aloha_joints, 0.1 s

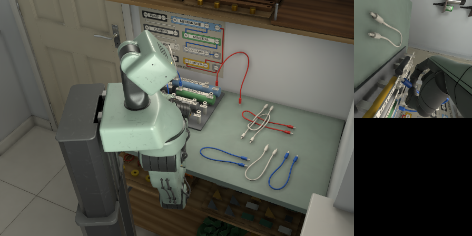R joints -82 15 112 30 -63 -96, 89 661 128, 30 83 -47, -93 36 4, 0, tips 25 45 129, 30 63 131, 8 54 76, -14 52 67. Torso joints 565. Base. Camera 136 -785 1249, -1 76 -65, 100 -3 -4
[-1.435, 0.261, 1.946, 0.517, -1.096, -1.667, 0.00, 0.025, 0.045, 0.129, 0.030, 0.063, 0.131, 0.008, 0.054, 0.076, -0.014, 0.052, 0.067, 0.565, 0.000, 0.000, 0.000]

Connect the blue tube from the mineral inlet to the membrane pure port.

[-1.419, 0.297, 1.939, 0.525, -1.128, -1.663, 0.00, 0.024, 0.057, 0.123, 0.027, 0.052, 0.124, 0.008, 0.054, 0.076, -0.014, 0.052, 0.067, 0.565, 0.000, 0.000, 0.000]
